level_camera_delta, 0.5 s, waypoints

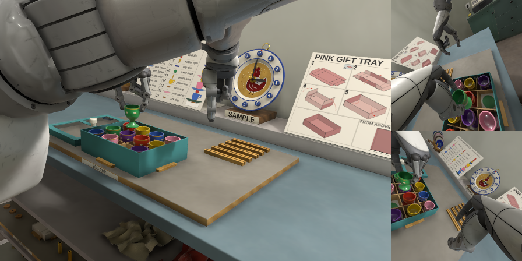R 49 170 713, 1 100 0, 14 0 99, 29, tips 13 19 134, 16 82 136, 7 47 80, -11 44 71. L -152 190 807, 0 100 1, -99 0 14, 21, tips 14 -25 134, 16 -76 135, 7 -48 68, -11 -47 60. Camera 349, 2 29 96, 100 -7 0

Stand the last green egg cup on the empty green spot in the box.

R500500500500500500499t500499500i500500500m500500500r500500499 L492516448499500500485t501486497i502513497m500500500r500500500
